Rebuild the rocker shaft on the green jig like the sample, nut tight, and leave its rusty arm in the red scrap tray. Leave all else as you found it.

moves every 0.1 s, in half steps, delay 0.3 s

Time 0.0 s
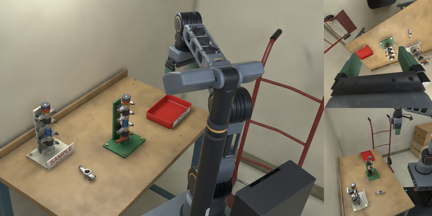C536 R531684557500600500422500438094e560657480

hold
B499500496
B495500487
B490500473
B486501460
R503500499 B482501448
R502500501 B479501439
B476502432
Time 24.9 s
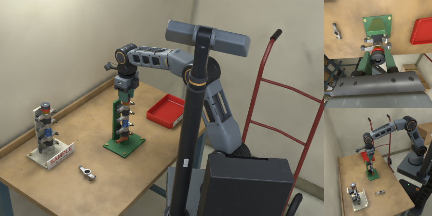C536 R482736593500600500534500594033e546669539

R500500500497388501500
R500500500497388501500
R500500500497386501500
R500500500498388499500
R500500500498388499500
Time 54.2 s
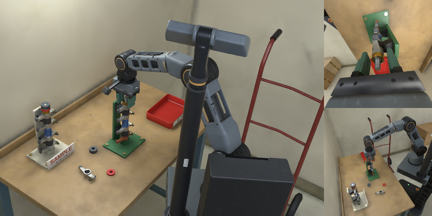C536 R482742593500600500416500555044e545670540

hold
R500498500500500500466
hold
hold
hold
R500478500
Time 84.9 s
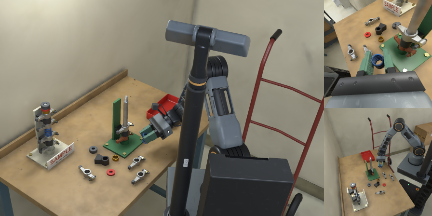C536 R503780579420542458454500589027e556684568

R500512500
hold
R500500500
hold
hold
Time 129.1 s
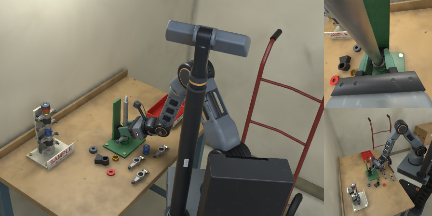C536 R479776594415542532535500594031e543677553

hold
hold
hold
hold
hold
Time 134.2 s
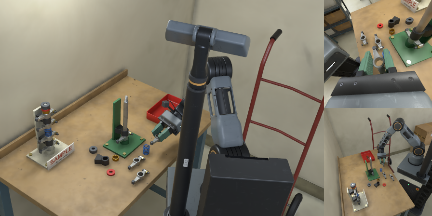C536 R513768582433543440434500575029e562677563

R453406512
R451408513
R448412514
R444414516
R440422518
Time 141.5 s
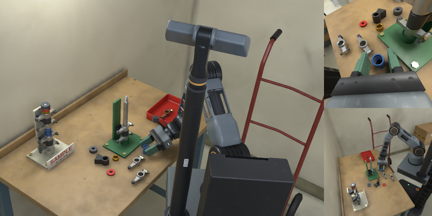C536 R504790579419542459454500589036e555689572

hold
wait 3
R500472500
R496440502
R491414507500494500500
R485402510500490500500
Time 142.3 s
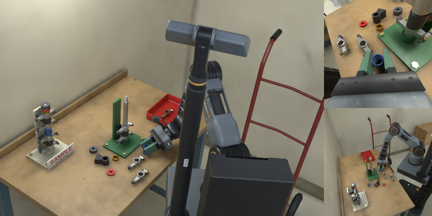C536 R503788579419542459455501589027e555688571

R480394514500488500500
R479390513500488500500
R476388516499488502500
R475390515499488502500
R472394516500488500500
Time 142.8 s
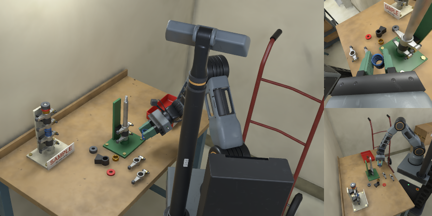C536 R500765581423543453449500586027e559674557

R467392517500488500500
R462398517499488502500
R457404519499488502500
R450428522499490502500
R450458522499492502500
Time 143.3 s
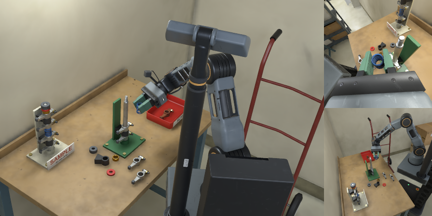C536 R492735586428543445439500579027e559668548

R462496517
R477520512500498500500
R490520506
hold
hold
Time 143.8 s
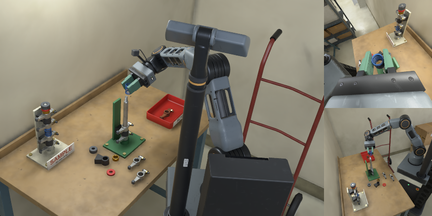C536 R480724590433542439433501575027e554672552

hold
R500520500
R500540500
R500546500
R500542500
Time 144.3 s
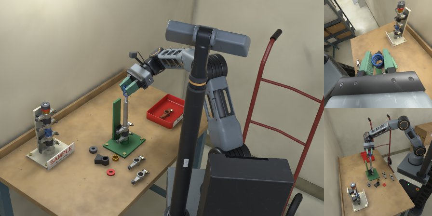C536 R480725591433542440433500575027e554673553

R502552501
R502568501
R500590500
R500598500
R500592500
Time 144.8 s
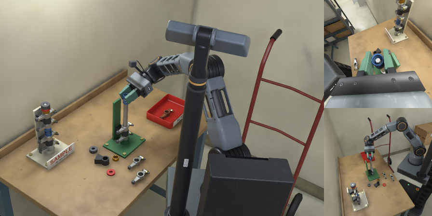C536 R480739591433542439433500574027e551677558

R500576500
R500552500
R500530500
R500514500
hold
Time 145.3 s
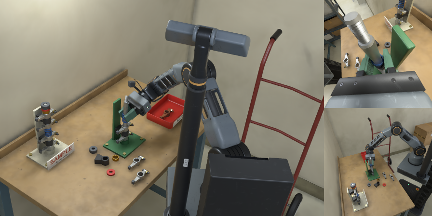C536 R480762591433542439433501574027e546687565

R500502500500500500500
hold
R500502500500500500517
hold
hold
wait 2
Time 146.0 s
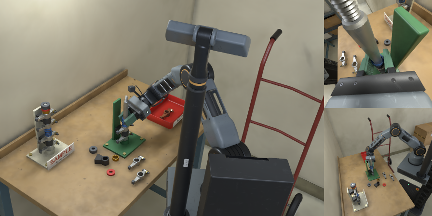C536 R480764591432542440433500574027e546687566

hold
hold
hold
R517488515
R536480526
R552478519500500500503
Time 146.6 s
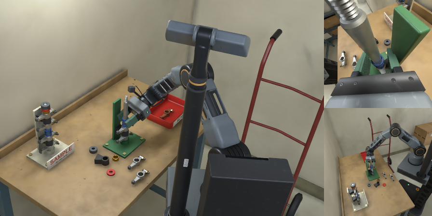C536 R480765591433542440433500574044e546687566

R557484501
R555494474
R547502451
R528514428
R511526411
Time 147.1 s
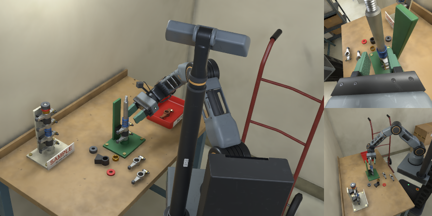C536 R491761593432542440433500575044e553683565

R498538408
R497548415
R494554427
R493556440
R496552463
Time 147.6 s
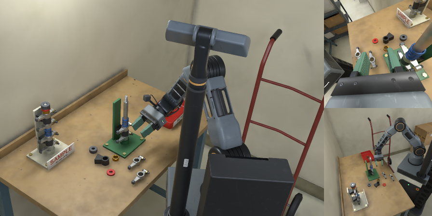C536 R496769570432542440433500575047e552677559

R499540481500502500500
R501522494
R501506498500500500500
hold
hold
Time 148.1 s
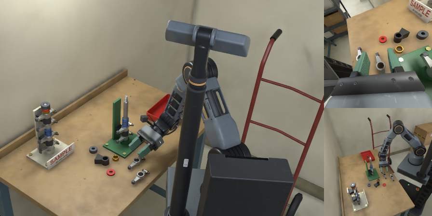C536 R495780561432542440434500575047e547682561

R499524502
R497546501
R497548501
R500538500
R502520501
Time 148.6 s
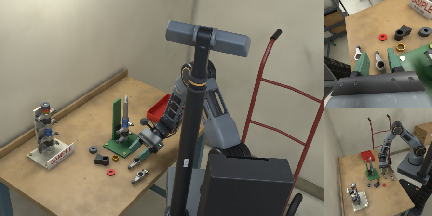C536 R495785561432542440434500575047e546686564

hold
R500500500
R501500498500500500460
R501500498500500500460
R500500500500500500460
hold
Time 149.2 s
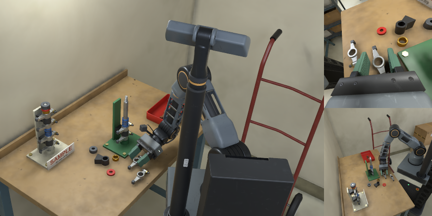C536 R495791561432542440434500575047e544690567

hold
R500500500500500500463
hold
hold
hold
hold
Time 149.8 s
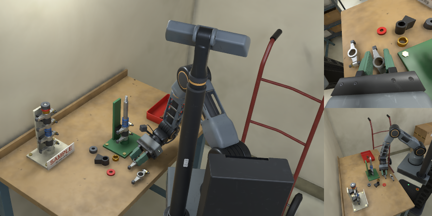C536 R495791561432542440434500575029e544690567

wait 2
R500476500
R499448502
R495424509
R490412517
R486406524
R485402526
R484402530
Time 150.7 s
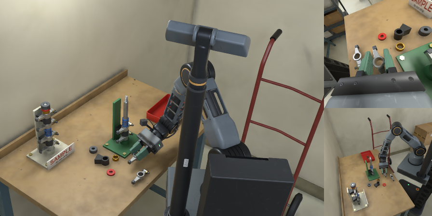C536 R494779563432543440434500575029e548680559

R484404530
R483404532
R482404534
R480404537
R478408541
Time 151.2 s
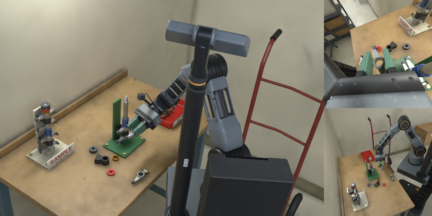C536 R489750571432542440434500575029e555670549

R476414549
R475422555
R476446556
R479474548500500500500
R484502535
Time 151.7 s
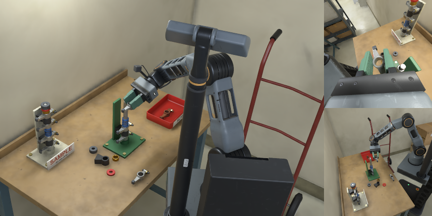C536 R484728581432542440433500575029e557668547

R492522518
R498520508
hold
hold
hold
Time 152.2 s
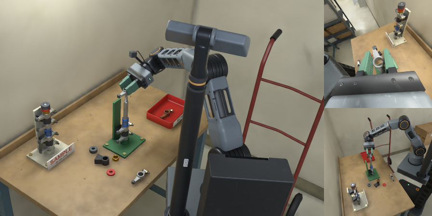C536 R480726591433542440433500575029e554673553

R501522498
R501542498
R500546500
R500542500
R501554498
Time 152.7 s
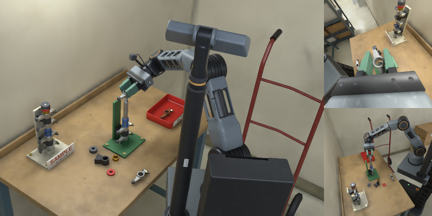C536 R480732591432542440433500575029e553674554

R500572500
R500580500
R500576500
R500554500500500500500
R502532501
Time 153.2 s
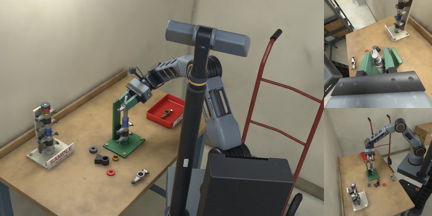C536 R480747591433542440433500575029e550679560

R502514501
hold
hold
R500502500500500500517
hold
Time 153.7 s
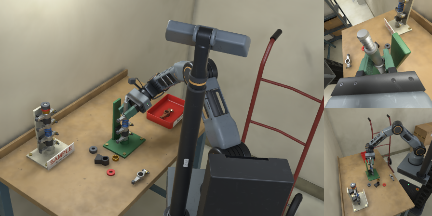C536 R480755591432542440433500575029e548683563

hold
hold
hold
hold
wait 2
R517488515
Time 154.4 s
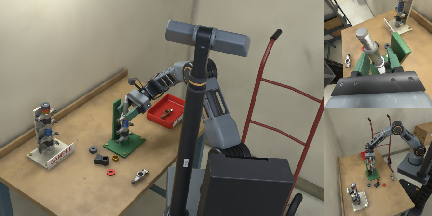C536 R480755591432542440433500575046e548683563

R536478526500502500500
R551470516500508500503
R557466494501516498500
R551468472501522498500
R537480457501524498500
R509500441501526498500
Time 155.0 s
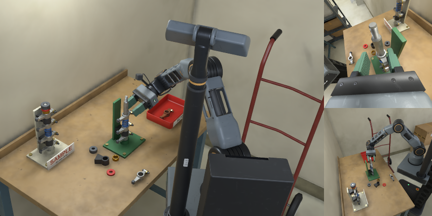C536 R491748593428543446440500580046e555677560

R482518429501526498500
R456534428498528499500
R443546434498532499500
R437556442501534498500
R432560451501534498500
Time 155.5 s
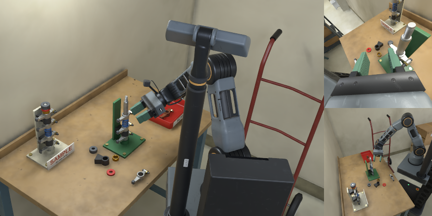C536 R488752576417543466462501593049e559667546

R429566458499534497500
R430568466499534497500
R436564471501530498500
R441560477501526498500
R460552486501518498500
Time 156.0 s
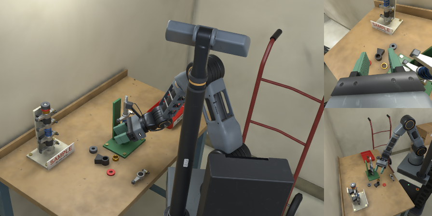C536 R471767565411545490490501599049e546670542

R478542494500510500500
R491524499
R497506501502502501500
hold
hold
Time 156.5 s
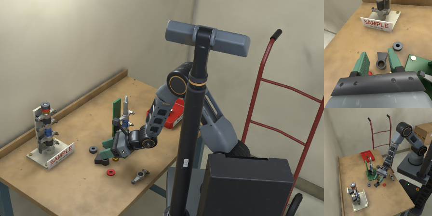C536 R462780561411546503504501600049e533678542

R497524501
R497546501
R499548502
R500536500
R500520500
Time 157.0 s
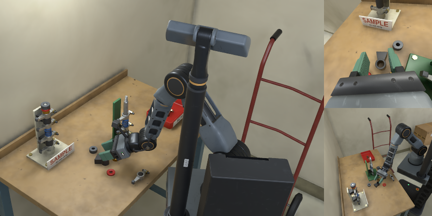C536 R462786561411546503504501600049e530681544

R500508500
hold
R503500499500500500460
R501500498500500500460
R500500500500500500460
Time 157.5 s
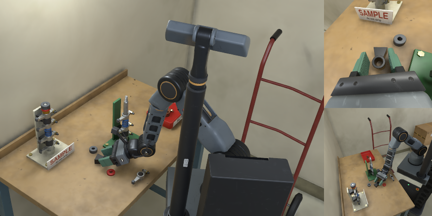C536 R462789561411546504504500600049e527685546

hold
R500500500500500500460
hold
hold
hold
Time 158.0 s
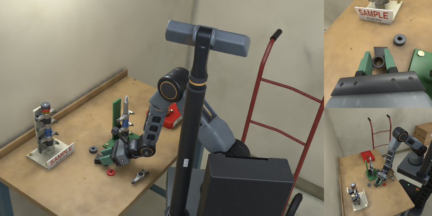C536 R462789561411546504504500600031e527685546

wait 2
R502476501
R502448504500502500500
R506424513500506500500
R511412525499508502500
R514408531499510502500
R516406535501512503500
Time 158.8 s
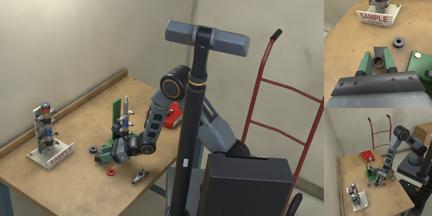C536 R463780562411546505506500600031e533678542

R518404536502514501500
R517404538502514501500
R519404539501514503500
R520404542501514503500
R521406543502514501500
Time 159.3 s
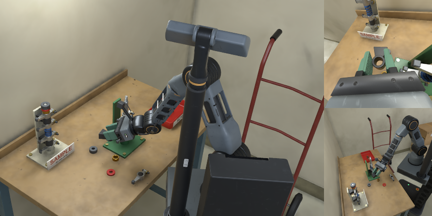C536 R467757570412545514516500599031e551664533

R522408545502512501500
R524414549499512502500
R529420554499514502500
R530444552502512501500
R524468549502510501500
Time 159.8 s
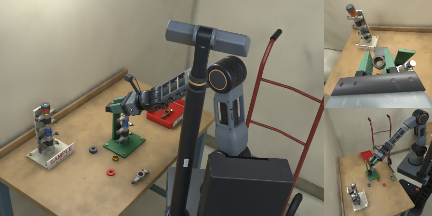C536 R472732582413543525528500596031e566658523

R518500536
R511520520
R505518508
R501506503500502500500
hold
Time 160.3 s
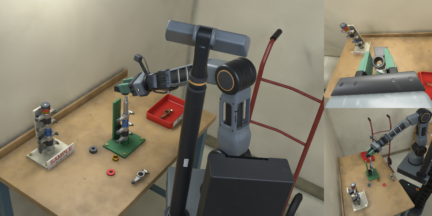C536 R479723594415543532536500593031e568658523

hold
R501520498
R501538498
R500542500
R500538500
